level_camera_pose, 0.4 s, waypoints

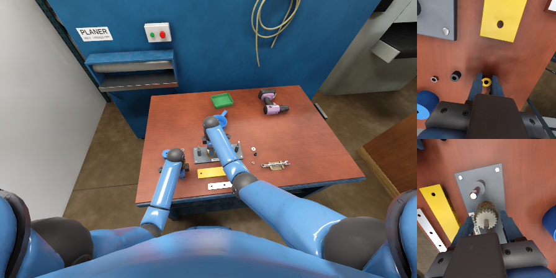R 14 776 469, 1 100 0, -11 0 99, 62. L -146 831 329, 0 100 0, 11 0 -99, 21. Base. Head 0 55. Camera 845, 0 82 57, 100 0 0
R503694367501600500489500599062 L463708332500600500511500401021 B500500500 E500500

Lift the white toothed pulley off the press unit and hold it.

R503694367500600500489500599022 L463708332500600500511500401000 E497500
